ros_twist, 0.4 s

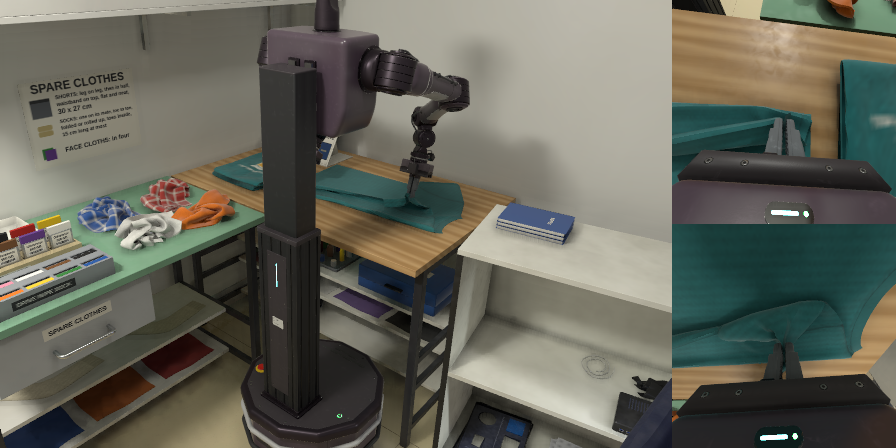R 451 -79 878, -31 -1 -95, 9 -100 -2, 4. L 355 387 852, -59 -1 -81, -3 100 0, 5. Base. Camera -1201 -1048 1661, 70 56 -43, 63 -78 2

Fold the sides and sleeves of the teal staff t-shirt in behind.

right_twist: {linear: {x: -0.043, y: -0.002, z: 0.109}, angular: {x: 0.07, y: -0.17, z: 0.17}}
right_gripper: {position: 0.006}
left_twist: {linear: {x: -0.015, y: 0.001, z: 0.053}, angular: {x: 0.00, y: -0.20, z: 0.02}}
left_gripper: {position: 0.006}
cmd_vel: {linear: {x: 0.000, y: 0.000}, angular: {z: 0.000}}
